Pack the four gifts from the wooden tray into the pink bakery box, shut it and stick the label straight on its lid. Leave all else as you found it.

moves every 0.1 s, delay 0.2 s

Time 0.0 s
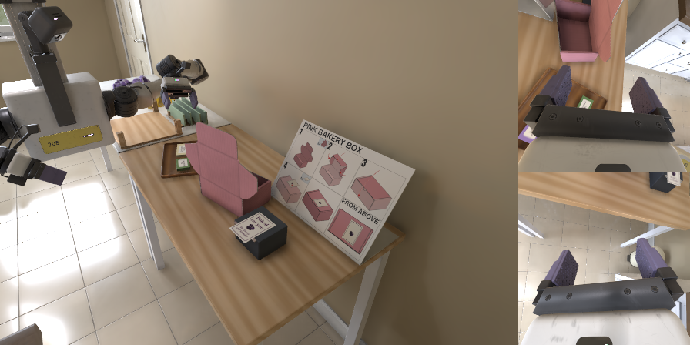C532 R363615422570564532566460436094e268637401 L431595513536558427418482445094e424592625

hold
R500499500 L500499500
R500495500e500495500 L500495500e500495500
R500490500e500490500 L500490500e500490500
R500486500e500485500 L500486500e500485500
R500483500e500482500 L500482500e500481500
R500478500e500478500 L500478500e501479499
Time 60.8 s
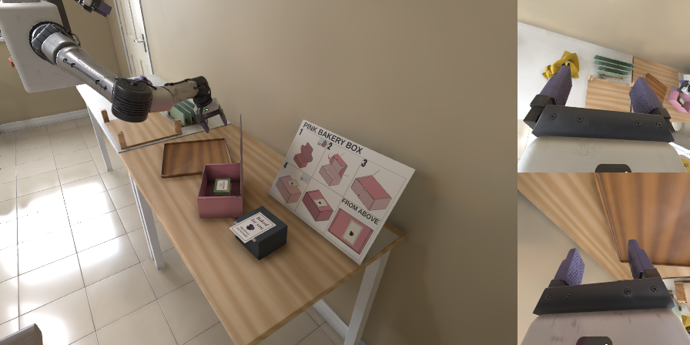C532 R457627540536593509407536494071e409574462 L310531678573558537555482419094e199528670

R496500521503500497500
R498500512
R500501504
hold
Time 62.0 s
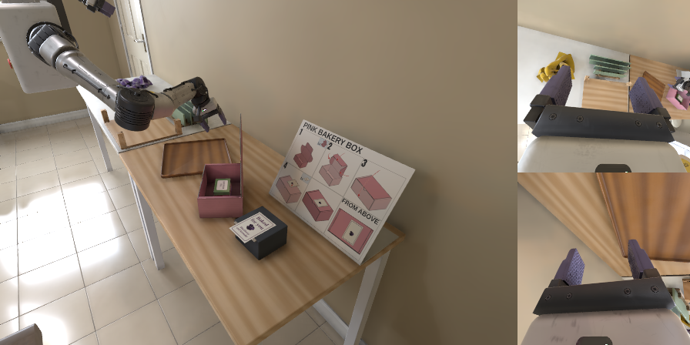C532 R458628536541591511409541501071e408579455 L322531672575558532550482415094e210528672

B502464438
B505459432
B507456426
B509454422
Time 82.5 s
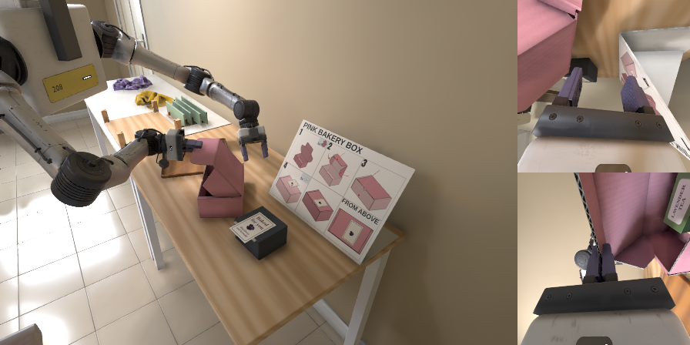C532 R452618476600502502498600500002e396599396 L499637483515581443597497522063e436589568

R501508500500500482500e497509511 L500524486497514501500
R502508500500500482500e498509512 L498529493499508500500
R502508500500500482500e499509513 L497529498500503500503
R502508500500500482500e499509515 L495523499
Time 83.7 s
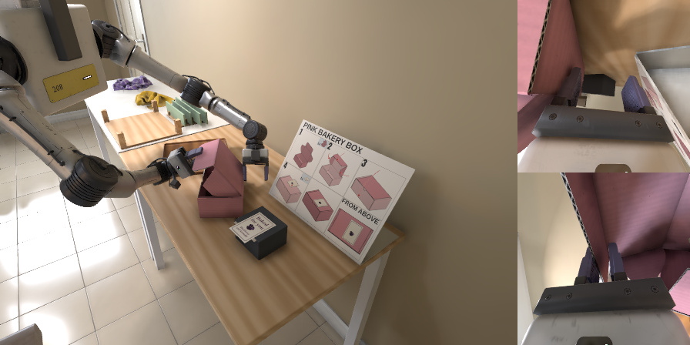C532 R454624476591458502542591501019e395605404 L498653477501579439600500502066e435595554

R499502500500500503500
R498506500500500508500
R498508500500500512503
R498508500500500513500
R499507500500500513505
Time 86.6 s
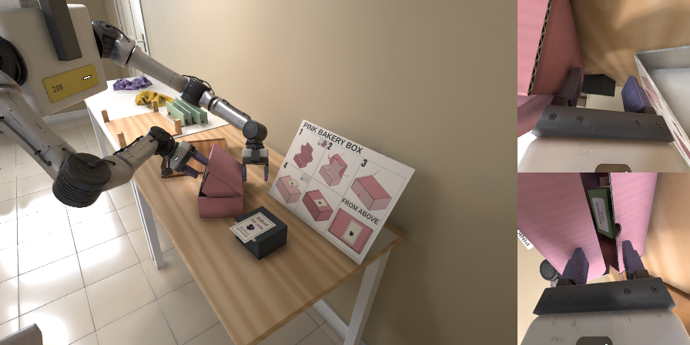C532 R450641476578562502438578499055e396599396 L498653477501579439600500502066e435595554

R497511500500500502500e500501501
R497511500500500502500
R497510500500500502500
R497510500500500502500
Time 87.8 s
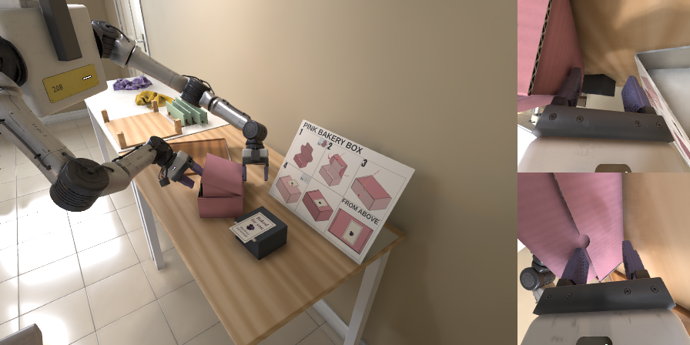C532 R446651475575567502433575499055e393603397 L498653477501579439600500502066e435595554

R481496495500499500496 L503477501500499500497
R483495478501495497500 L503462500
R491495460503491493493e481484452 L499453499501500500483
R498495448504489491500 L490451495503500500500e510477519
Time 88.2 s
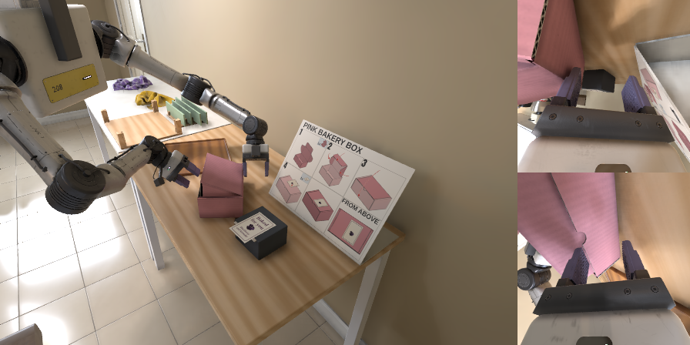C532 R440650472575565505435576497055e390602391 L498644478502579439600500503063e437592558

R504495447504488491490 L479456491505500500481
R509495448504488491500 L467464489507500501500
R513494449504489491497 L459473487507500501480
R520494451504489491500 L454483485507500501500
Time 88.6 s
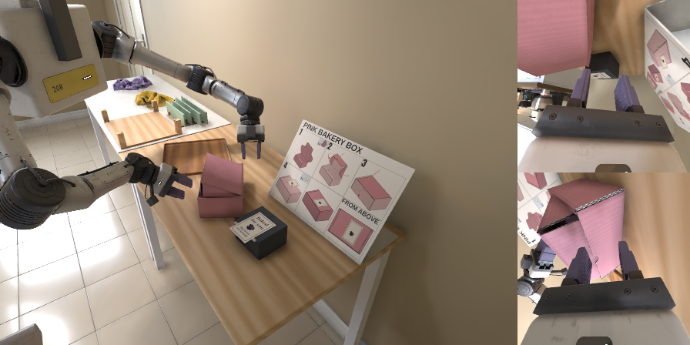C532 R441647450581554522446584492045e378593368 L490626474502583444600500503035e440584565

R525496456503489491497 L453492484506501500482
R525498463503491492500 L454505484506501500500
R522500470503493493500 L459516486506500501488
R519501475502494494500 L469524490505500501500
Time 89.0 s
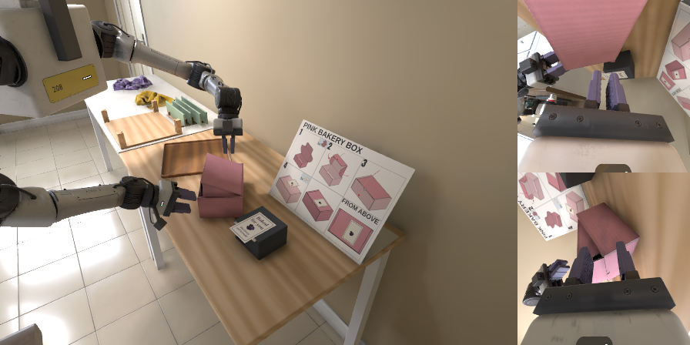C532 R451645431583542536459590489039e368587358 L471622468502588452600499503007e440583566

R516501479502495495497 L480525494504500501500
R516499481502495495500 L488524498
R516500482502495496500 L491521500
R516501483501496496500 L493520500e496507500
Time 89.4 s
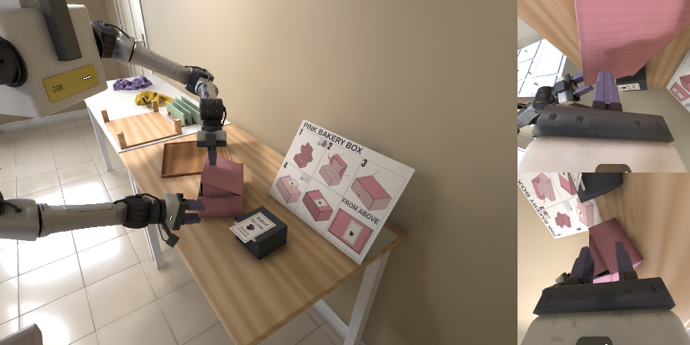C532 R459646421582534546468594489036e361593359 L461633465501591458600500504000e438588563

R514502484501497496500 L494518500
R515502481501496495496 L495517500
R520501476502495494500 L496518500
R526502471503494493497 L497517500
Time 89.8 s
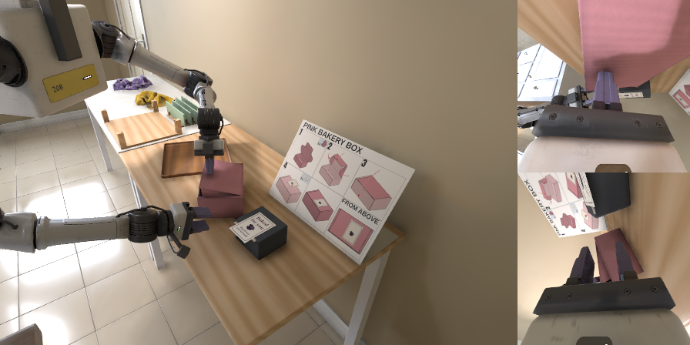C532 R465646414581529551473596488032e353608368 L459639465501591458600500504000e436591563

R533502468503493491500 L499514500
R533501472503493491500 L499510500
R526500483503495494500 L500505500
R516500492501497497500 L500497500
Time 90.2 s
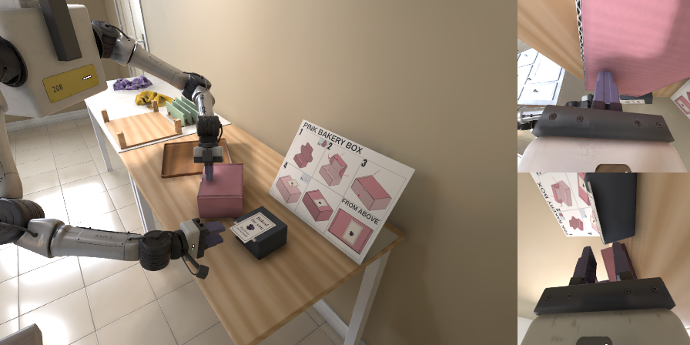C532 R478647402578517560486599490029e363615382 L458645465501591458600500503000e435594562

R507501497500499498500 L500488500
R502500499 L508479498
L522475495
L534476492
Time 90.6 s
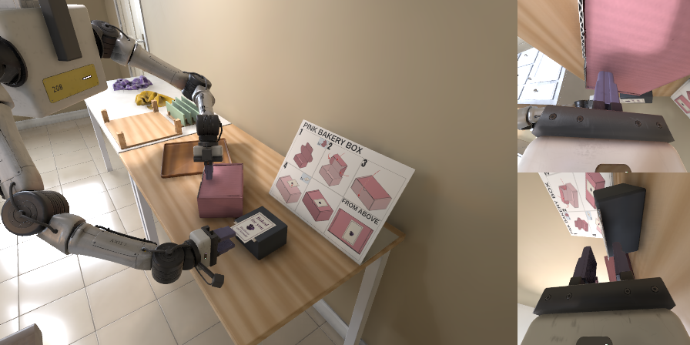C532 R482648400577513562490599491029e370614385 L459641465501591458600500503000e436592562

L540480491
L536485492
L525491494
L514495497
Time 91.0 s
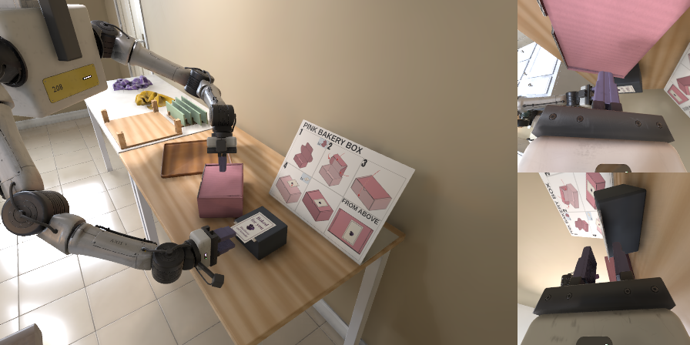C532 R482647400577514562490599491029e370614385 L474632461501591458600500503000e440586555

hold
hold
hold
hold
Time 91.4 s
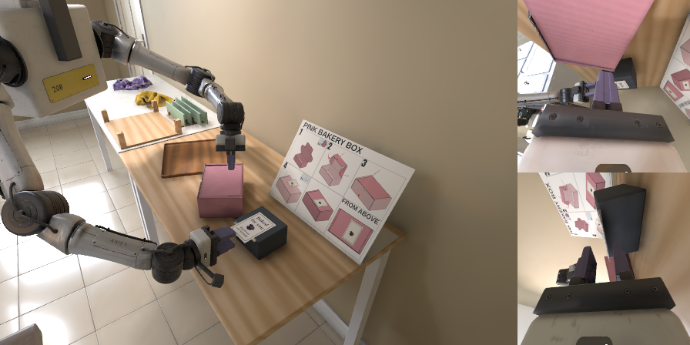C532 R482647400577514562490599491029e370614385 L478631461501591458600500503000e441585553

hold
R507501506500500500492
R514503512500501500487
R517503514 L501500500
R514503511
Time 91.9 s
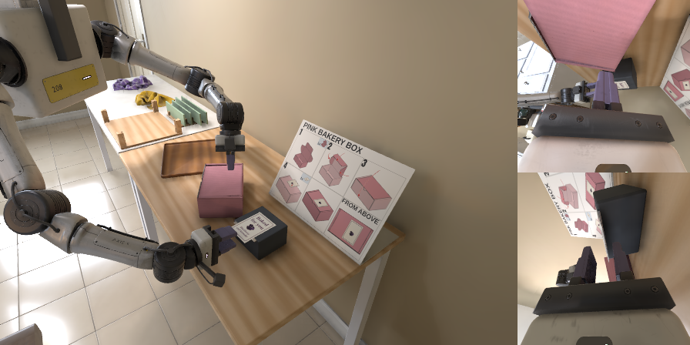C532 R485648402578514562490599491029e373614388 L478631461501591458600500503000e441585553

R507501506
hold
hold
R500500500500500501484
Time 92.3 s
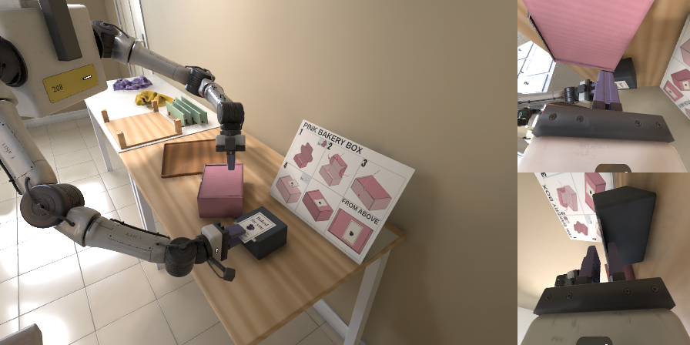C532 R488648405578514561490599491016e377613391 L478631460501591458600500503000e441585553

hold
hold
hold
R500500500500500500500
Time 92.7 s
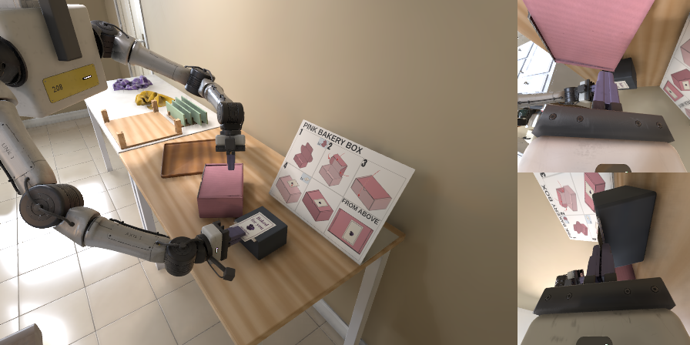C532 R488648405578514562489599491000e377613390 L478631460501591458600500503000e441585553

R500493500
R501483500
R501474500
R499471499
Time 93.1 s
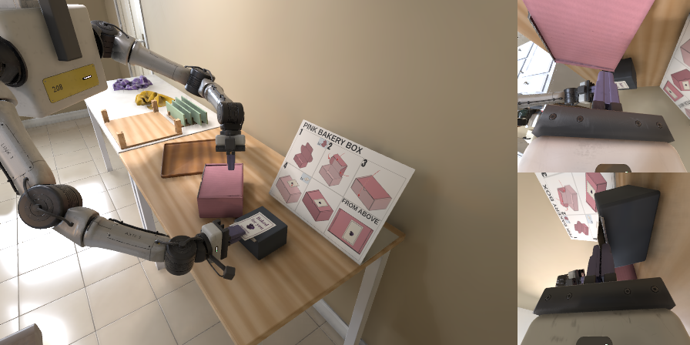C532 R489645405578514561489599491000e376612389 L478631461501591458600500503000e441585553

R498474499
R499481500
R500490501
R500496500
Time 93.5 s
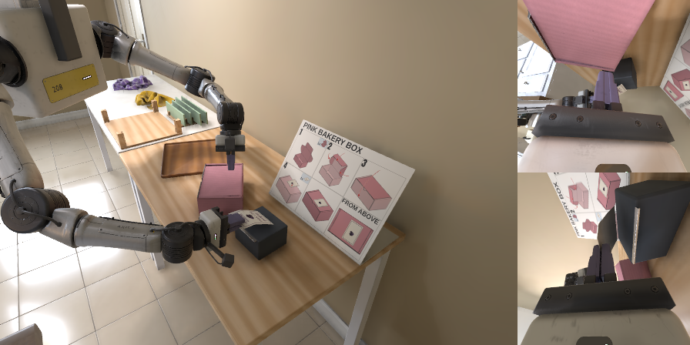C532 R488634405578514561489599491000e373610382 L478631460501591458600500503000e441585553

hold
hold
R495495507500503500500
R488490516500507500500
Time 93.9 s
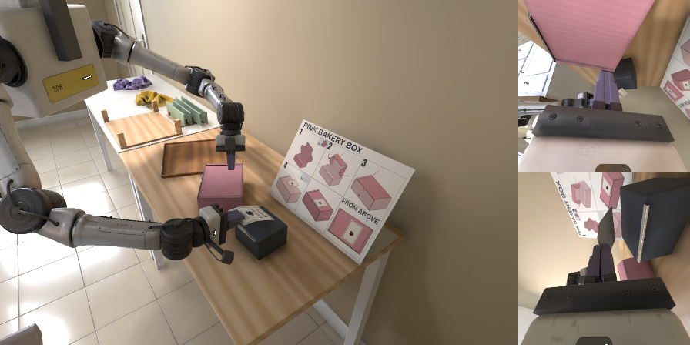C532 R488634405578514561489599491000e372610382 L478631461501591458600500503000e441585553

R479489526500511500500
R474489534500513500500
R475491535500511500500
R480494529500509499500
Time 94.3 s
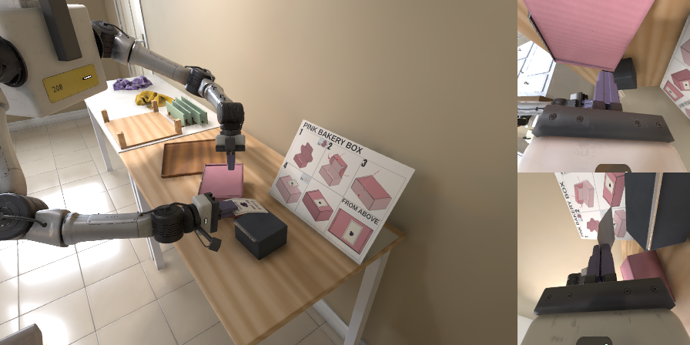C532 R480629415586515550487599493000e362610374 L478631461501591458600500503000e441585553

R483497524500509499500e513469478
R482500525500509500500
R479503531500510501500
R478503538500511500500
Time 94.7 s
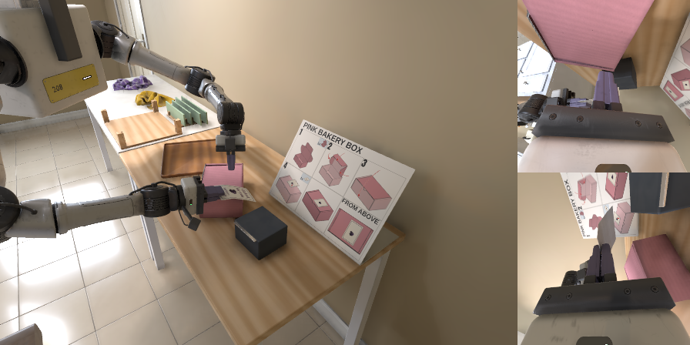C532 R472628427592514537487599495000e366598364 L478631460501591458600500503000e441585553

R479504544500512500500
R481506548500513500500
R487507550500514500500e514529540
R495506550500513500500e517528548
